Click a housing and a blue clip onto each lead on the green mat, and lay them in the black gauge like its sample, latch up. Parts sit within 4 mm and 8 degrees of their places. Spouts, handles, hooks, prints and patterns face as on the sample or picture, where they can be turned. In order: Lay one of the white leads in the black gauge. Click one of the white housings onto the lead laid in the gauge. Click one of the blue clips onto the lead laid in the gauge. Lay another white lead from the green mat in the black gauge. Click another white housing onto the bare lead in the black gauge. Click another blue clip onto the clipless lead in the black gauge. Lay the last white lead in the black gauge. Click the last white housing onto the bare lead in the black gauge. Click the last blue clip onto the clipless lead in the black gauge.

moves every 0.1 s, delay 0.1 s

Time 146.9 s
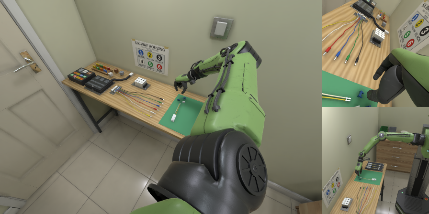C548 R531642417500600500423500564015t515526624i515568626m506544575r490540566e559551346 E445548

R500518501e499522500
R500510501e499513500
hold
hold
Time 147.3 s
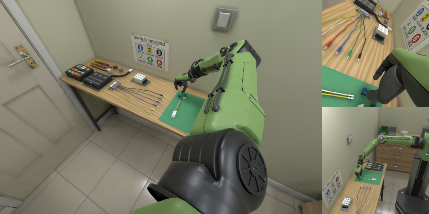C548 R531641417500600500423500563015t515526624i515568626m506544575r490540566e559551346 E445548

hold
R500501499
hold
R500503500
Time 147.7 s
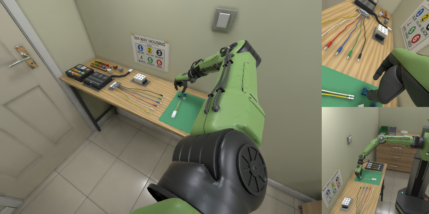C548 R531641417500600500423500563015t515526624i515568626m506544575r490540566e559551346 E445548

R500509500e500509500
R500517500e500517500
R500523500e501522500
R500524500e501523500
